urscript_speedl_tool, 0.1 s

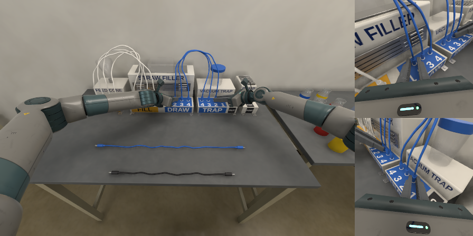R 235 502 694, -60 51 62, 71 0 70, 14. L -18 498 698, 47 51 72, 84 0 -55, 22. Base. Camera 570, 0 69 73, 100 0 0

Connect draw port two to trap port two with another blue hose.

speedl(in_tool([0.000, 0.000, 0.000, 0.00, 0.00, 0.00]), a=5) # right
rq_move(202) # right
speedl(in_tool([0.000, 0.000, 0.000, 0.00, 0.00, 0.00]), a=5) # left
rq_move(202) # left
set_base([0.000, 0.000, 0.00])
